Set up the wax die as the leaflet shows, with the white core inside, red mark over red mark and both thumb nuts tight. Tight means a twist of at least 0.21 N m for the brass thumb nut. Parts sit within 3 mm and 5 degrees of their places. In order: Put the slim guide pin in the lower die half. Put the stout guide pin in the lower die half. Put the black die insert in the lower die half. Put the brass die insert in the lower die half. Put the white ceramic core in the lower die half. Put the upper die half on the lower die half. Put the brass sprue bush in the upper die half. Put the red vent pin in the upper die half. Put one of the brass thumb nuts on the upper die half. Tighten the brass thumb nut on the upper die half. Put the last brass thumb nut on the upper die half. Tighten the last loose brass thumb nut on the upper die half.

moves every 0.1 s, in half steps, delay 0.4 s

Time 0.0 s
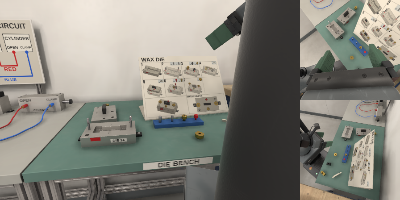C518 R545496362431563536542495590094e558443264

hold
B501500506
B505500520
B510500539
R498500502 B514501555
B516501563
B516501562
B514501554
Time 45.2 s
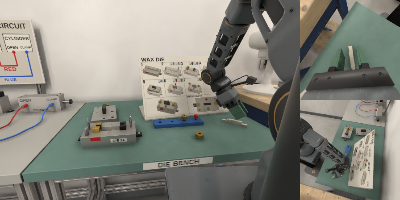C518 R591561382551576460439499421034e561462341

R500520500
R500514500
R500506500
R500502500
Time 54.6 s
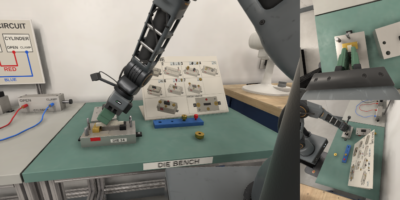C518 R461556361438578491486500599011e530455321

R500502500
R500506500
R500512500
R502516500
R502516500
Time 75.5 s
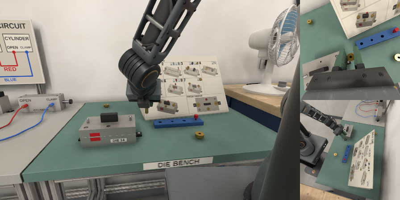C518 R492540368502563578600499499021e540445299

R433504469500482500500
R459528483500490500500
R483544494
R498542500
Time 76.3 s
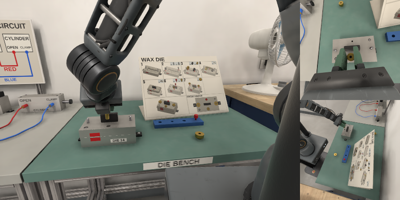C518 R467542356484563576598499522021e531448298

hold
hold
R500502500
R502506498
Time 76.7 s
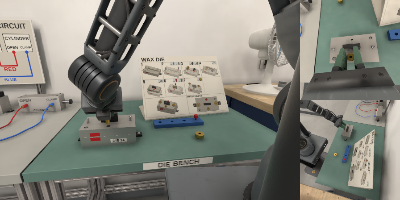C518 R467545356484563576598499522021e528449299

R500508498
R500506500
R500506500
R502508500
R500508500
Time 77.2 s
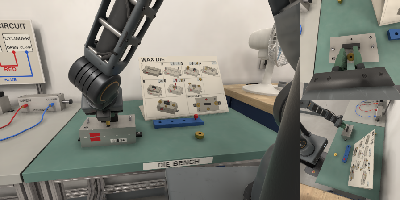C518 R467546356484563576598499522021e527449299

R500506500
R500502500
hold
hold
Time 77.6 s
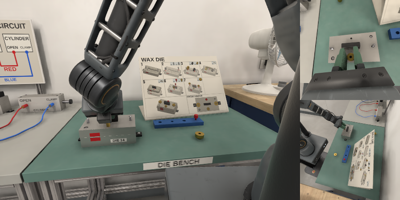C518 R467547356484563576598499522021e526450300

R500502500
R500508500
R500516500
R500520500
R500518500
R500512500500500500515
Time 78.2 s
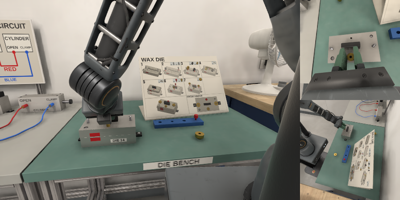C518 R467548356484563576598499522021e526450300

R500504500500498500508
hold
hold
hold
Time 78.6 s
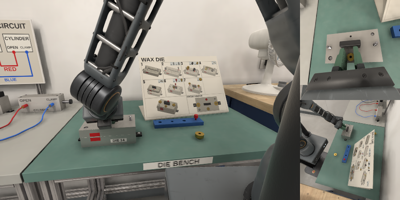C518 R467552356484563576598499522021e523452301

hold
hold
hold
R502486500
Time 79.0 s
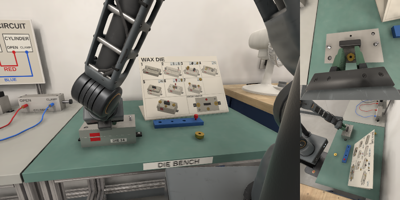C518 R467552356483563576597499523029e523452301

R502470500
R510456502498502500500
R519452508498504500509
R545470520498508500500
R571496532496512499500
R587512540494514499500
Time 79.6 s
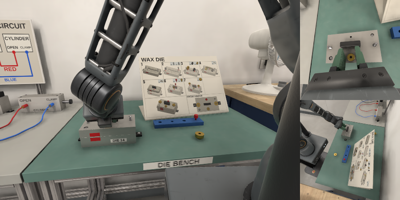C518 R467549356483563576597499523029e525450300

R593514542494516499500
R597512542494516499500
R597512542494516499500
R597512542494516499500
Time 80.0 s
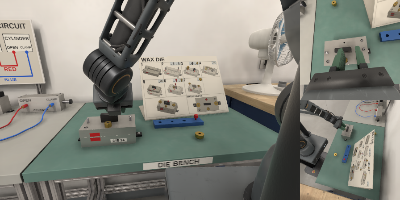C518 R478543361488565575599499516038e536446300

R595514542492516498500
R595512542494516501500
R597512542494516501500
R597512542494516499500
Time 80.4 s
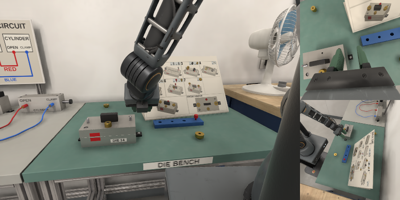C518 R496546369496568573600499506038e541445301

R595512544494516499500
R595512542494516501500
R595512542494516501500
R588510538494516499500
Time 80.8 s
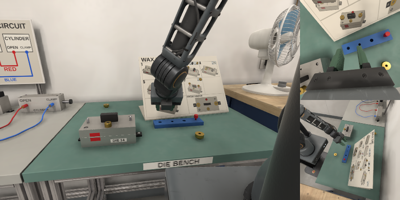C518 R519549379505573569600499494038e547444304

R576510534496514499500
R548516523498508500500
R524524512498504500500
R507518504
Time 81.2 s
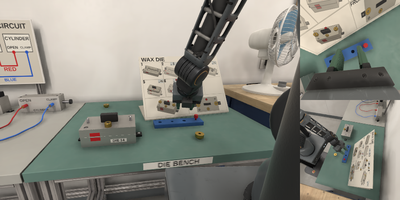C518 R537551386511576565599500484038e550445307

hold
hold
hold
R500508502
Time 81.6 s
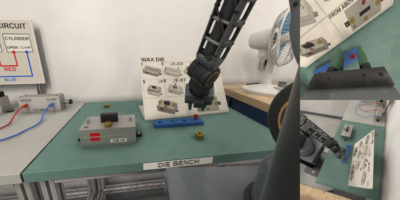C518 R548555391515577561597499477038e552446314

R500516502
R500522502
R500520500
R500518498
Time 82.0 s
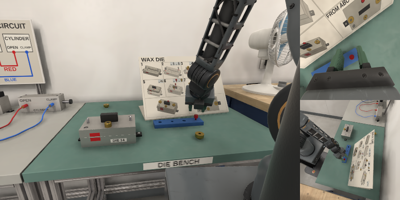C518 R548556391515577562597499477038e552446314

R500514500
R500508500
hold
hold
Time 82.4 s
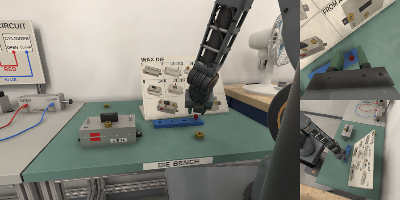C518 R548560392516577562597499477038e551448318

R500500500500500500462
hold
hold
hold
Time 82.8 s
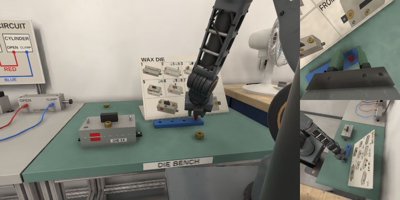C518 R548561391515577562597499477038e551449319

hold
hold
hold
hold
hold
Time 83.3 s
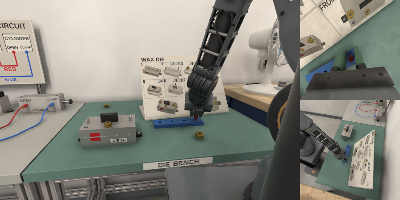C518 R548561392515577562597499477016e551449320

hold
R500490500
R500478500
R497468497
R488466497
R463472492500496500500
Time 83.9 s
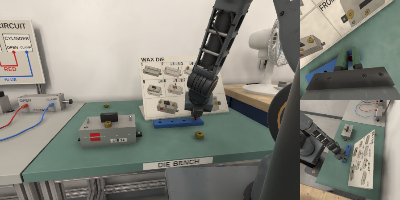C518 R548561392516577562597499477015e551449319

R435480487500492500500
R412484482500488500500
R398484479500486500500
R392482478500486500500
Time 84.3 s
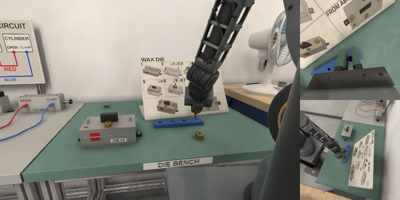C518 R547556391515577562597499477015e552447314

R392480478500486502500
R392480478500486502500
R392480478500484502500
R392482478500484500500
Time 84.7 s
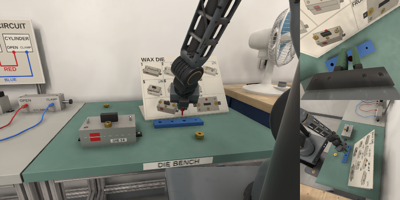C518 R527551387511577563599498486015e546446309

R394482478500486500500
R392482478500486500500
R392480478500486500500
R392480478500486502500
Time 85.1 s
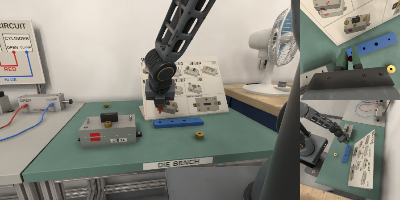C518 R504547383504577564600499496015e541446307

R396482479500486502500
R416492481500488500500
R440504486500492500500
R466518494
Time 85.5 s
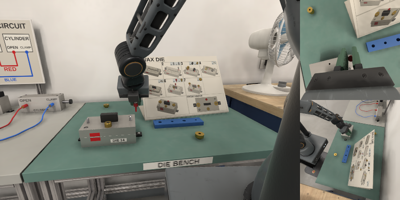C518 R482543378498577564600498506015e533449307

R488526499
R498520500500498500500
hold
hold
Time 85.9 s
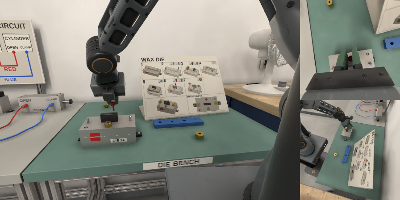C518 R466542375493577564599498513015e527451307

hold
R502504500
R502508500
R500508500
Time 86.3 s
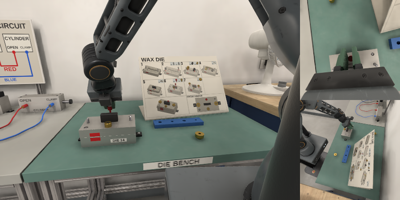C518 R465546374493577563599498514015e524453309

R500506500
R500506500
R502508500
R500508500
R500506498
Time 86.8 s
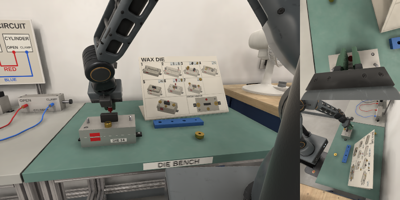C518 R465547375493577563599498514015e524453309

R500502500
hold
hold
R500504500
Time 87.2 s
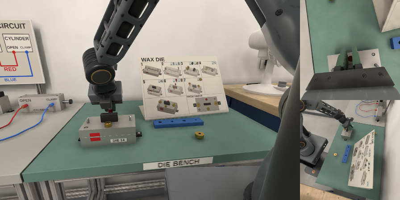C518 R465549374493577563599498514015e523454309

R500508500
R500516500
R500520500
R500518500
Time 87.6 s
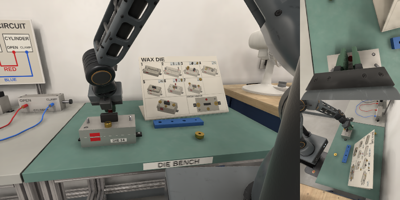C518 R465549374493577563599498514015e523454309

R500512500500500502515
R500504500500500502508
hold
R500500500
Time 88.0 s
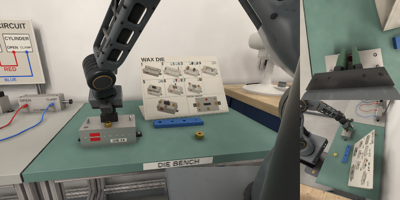C518 R465553374493577563599498514015e521455311

hold
hold
R500490500
R500482502
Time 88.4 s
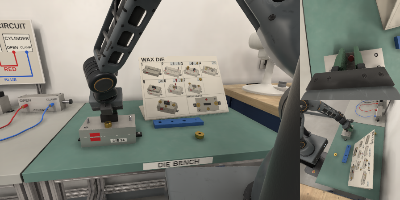C518 R465553374492577563599499514023e521455311

R498478510
R492482525502496498528
R480496551504492499500
R471510575506490501500
R463516590508488502500
R462516596510486502500
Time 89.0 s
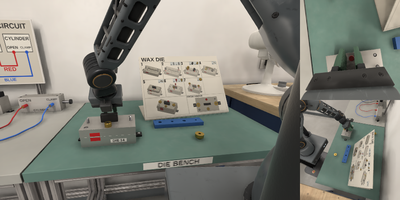C518 R464550376492577563599499514023e522454311

R461516598509486504500
R461516598507486504500
R461516598509486504500
R461516598509486504500
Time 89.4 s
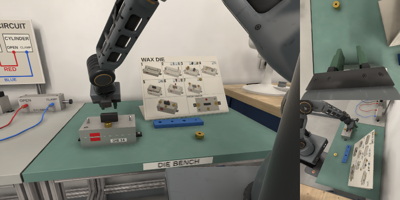C518 R458552392487574566598498522045e517462320

R461516598509486504500
R459516599509486504500
R460516596509486504500
R464514588507486504500
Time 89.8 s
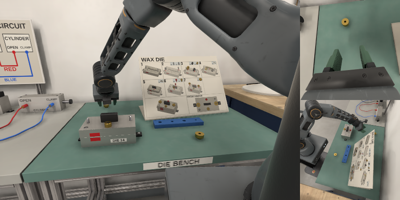C518 R450556412478570568595499531051e512474332

R472512568505488503500
R482510543505492503500
R491504521
hold
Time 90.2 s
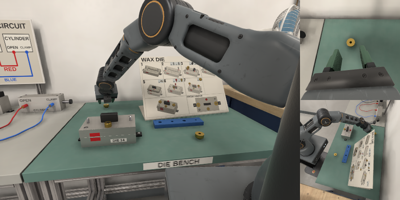C518 R442559432470565569591499540051e509492342

R500500502
R500500500500500500500
hold
hold
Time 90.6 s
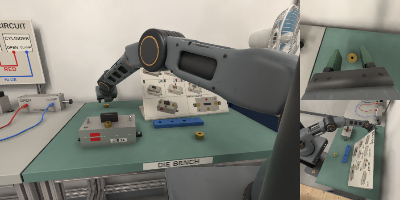C518 R439561440466563570589499545051e508500345

R500508500
R500516502
R500524502
R502524500
R502520500
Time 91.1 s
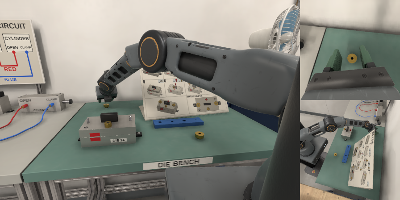C518 R439562440466563570589499545051e508501345

R500514500
R500508500
hold
hold
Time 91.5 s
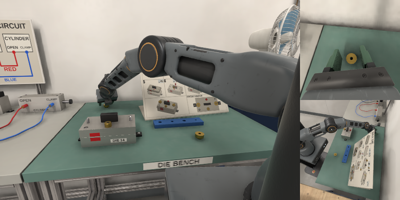C518 R439566441466563570590499545051e508504346

R500500500500500500460
R500500500500500500460
R500500500500500500460
hold
R500500500500500500460
